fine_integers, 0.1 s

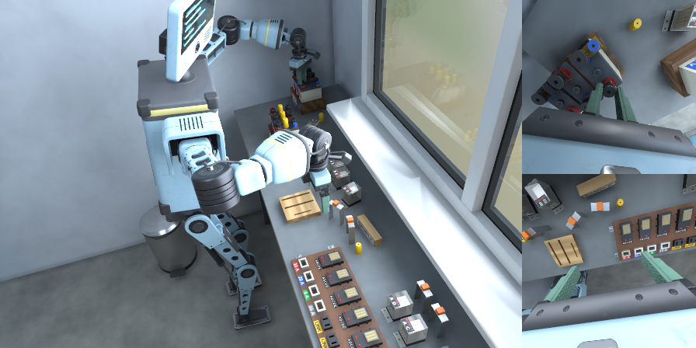R 332 -436 250, 0 1 -100, 0 -100 -1, 110. L 537 402 167, -1 0 -100, -80 -60 0, 23. Base. Camera 96 -1275 1113, 7 76 -65, 96 -22 -15
33248,-43597,25025,-31319,-4,-20,11000,53655,40195,16691,28090,-14059,-100,2334,0,0,0

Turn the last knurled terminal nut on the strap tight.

33251,-43629,25006,-31318,-4,-21,11000,53685,40192,16760,27341,-15481,-92,0,2,-16,0
